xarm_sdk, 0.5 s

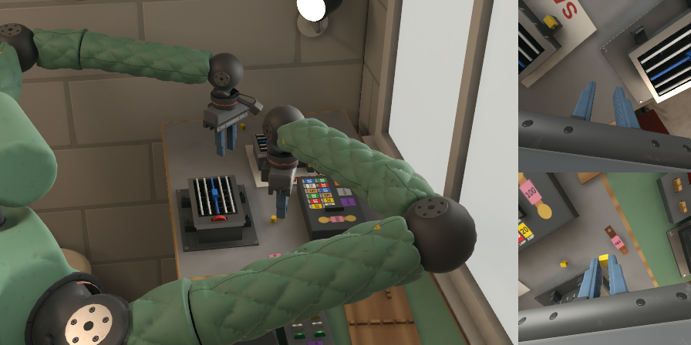R 666 -113 119, 0 -1 -100, -85 -53 1, 13. L 793 174 107, 0 0 -100, -100 -2 0, 28. Base. Camera -450 -1016 1127, 64 55 -54, 66 -75 1
right.set_servo_cartesian([666.4, -113.1, 119.4, 179.6, -0.2, -57.9])
right.set_gripper_position(98)
left.set_servo_cartesian([792.9, 174.3, 107.1, 179.8, -0.1, -88.7])
left.set_gripper_position(214)
base.move(0.0, 0.0, 0.0)

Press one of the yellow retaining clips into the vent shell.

right.set_servo_cartesian([692.2, 2.0, 110.7, 180.0, -0.3, -40.7])
right.set_gripper_position(0)
left.set_servo_cartesian([905.6, 253.6, 107.2, 179.7, -0.1, -53.3])
base.move(0.0, -0.1, 0.0)
